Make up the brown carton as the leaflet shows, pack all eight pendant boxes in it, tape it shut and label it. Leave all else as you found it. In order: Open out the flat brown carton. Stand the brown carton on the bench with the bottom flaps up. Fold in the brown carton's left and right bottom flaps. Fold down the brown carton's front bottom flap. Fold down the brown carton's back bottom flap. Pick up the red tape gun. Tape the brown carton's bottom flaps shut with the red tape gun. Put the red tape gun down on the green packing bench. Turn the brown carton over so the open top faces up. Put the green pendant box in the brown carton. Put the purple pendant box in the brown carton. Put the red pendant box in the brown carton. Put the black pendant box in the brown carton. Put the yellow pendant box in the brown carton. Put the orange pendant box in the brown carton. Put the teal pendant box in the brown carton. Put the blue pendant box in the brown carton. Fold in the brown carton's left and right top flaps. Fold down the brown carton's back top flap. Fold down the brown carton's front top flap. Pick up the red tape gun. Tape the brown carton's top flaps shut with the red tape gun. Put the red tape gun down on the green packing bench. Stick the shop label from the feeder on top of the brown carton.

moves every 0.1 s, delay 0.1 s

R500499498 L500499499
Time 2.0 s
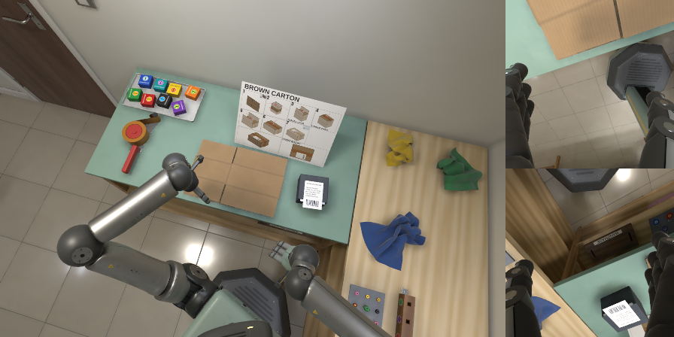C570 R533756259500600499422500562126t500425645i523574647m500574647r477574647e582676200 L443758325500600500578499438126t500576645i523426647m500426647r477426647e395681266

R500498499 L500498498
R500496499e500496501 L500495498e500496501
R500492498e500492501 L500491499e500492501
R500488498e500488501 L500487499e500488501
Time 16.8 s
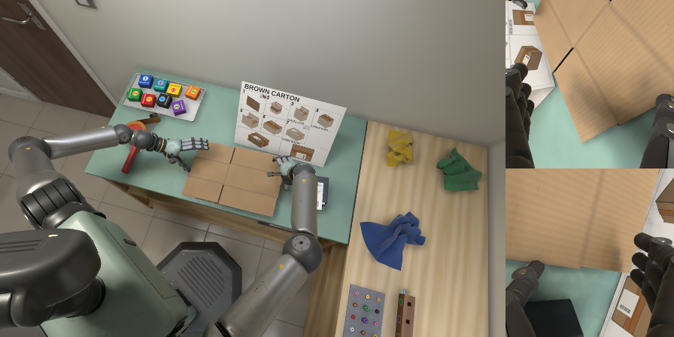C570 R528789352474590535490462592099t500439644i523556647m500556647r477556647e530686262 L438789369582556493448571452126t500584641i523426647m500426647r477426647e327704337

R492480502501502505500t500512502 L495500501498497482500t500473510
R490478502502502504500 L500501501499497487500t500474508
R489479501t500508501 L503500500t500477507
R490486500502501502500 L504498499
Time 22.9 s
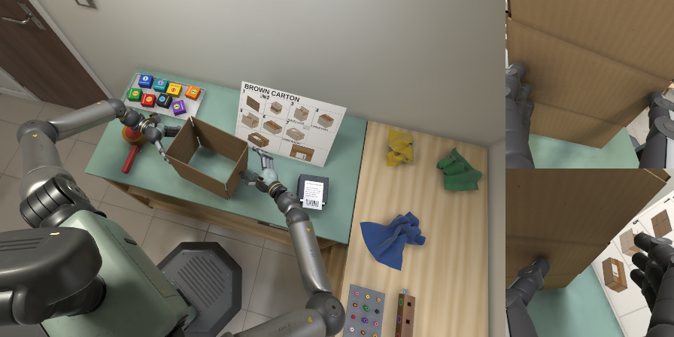C570 R496761351444534576557450565094t500445645i523556647m500556647r477556647e544703226 L425769371586521453460472413126t500577644i523425646m500426647r477426647e335699348

R494505500501501501500 L505505496i500506503
R494503500501500501500t500494499 L504502496501496500500t500494503
R494502501501498500500t500494499 L502500496501491500500
R494500501501498500500t500494499 L500499496501488500500t500493503i500506502
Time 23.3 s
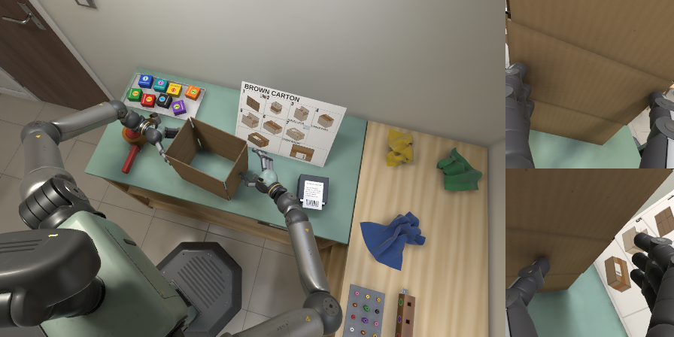C570 R496763351443534575557450565094t500444645i523556647m500556647r477556647e543704227 L425772371587521455461472412126t500577644i523426647m500426647r477426647e335701348

R494499501501497500500t500494499 L499498496501486500500t500492503
R494499501501495500500 L500498495501483499500t500492503
R495499502501494500500 L501499494501480500500i500503501e477523449
R495499504501492500500 L501500493501477500500i500502500
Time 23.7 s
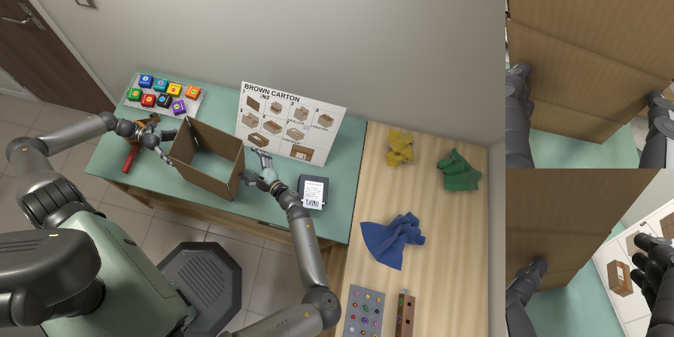C570 R495763352439534571553450569097t500442645i523556647m500556647r477556647e543704230 L424772370594521472479472406126t500575645i523429648m500426647r477426647e325705334

R494499504501491500500t500497500 L501500492501475500500i500501500
R494499504501491500500 L502499492500474500500t500496502i500499499
R494499504501491500500t500499501 L503499493501474500500i500497499
R494499503501493499500t500501501 L503499495501478500500t500499501i500496499
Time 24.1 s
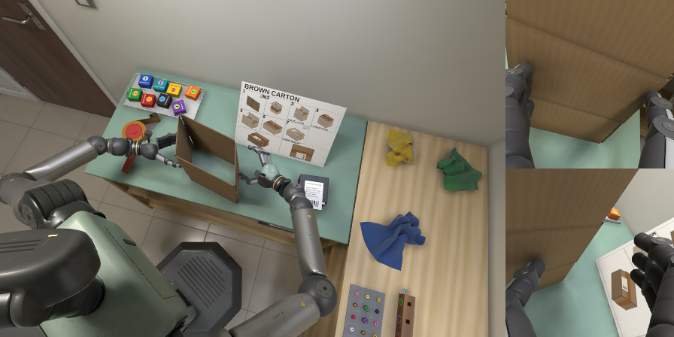C570 R494763354429533563544450575099t500439644i523556647m500556647r477556647e540701238 L424772368598521506512471405126t500572646i523430648m500426647r477426647e317714307

R495499502501494499500 L502499495501483500500t500501500
Rt500503500 L502499497501489500500t500502499
Lt500503499
R499499498500503500500t500503500 L500499501500505500500t500503499
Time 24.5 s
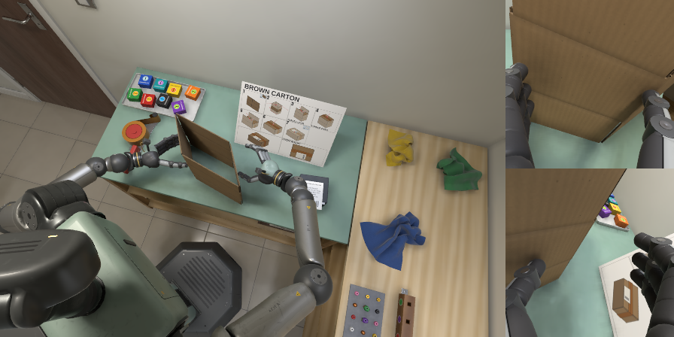C570 R493763355424533556536450579098t500440645i523556647m500556647r477556647e538700244 L425772367593521529534472410126t500571647i523426647m500426647r477426647e318720290

R501499496500506500500 L499499503500515500500t500504498
R503499494500509500500 L499499505500521500500
R504499494500510500500t500501500 L499499505500524501500t500503498
R504499494501510500500 L499498505500525501500
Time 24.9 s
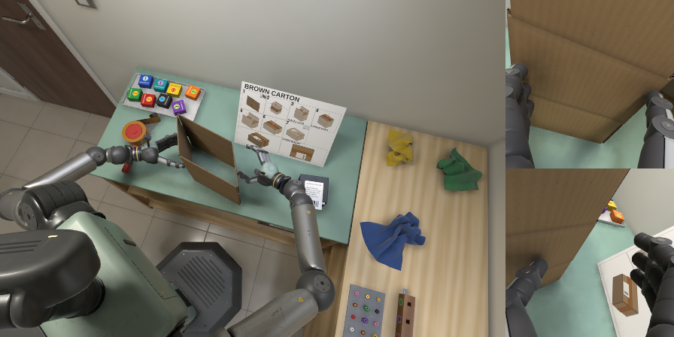C570 R493763354429534562543450576096t500442645i523556647m500556647r477556647e540702239 L425772368597521511517472406126t500575645i523426647m500426647r477426647e317716303

R503499493501510500500t500501500 L500498506500525500500
R502499493500508500500 L501498505500522500500
R500499495500506500500 L502498503500517501500
R499499496501506500500 L503499501500515501500
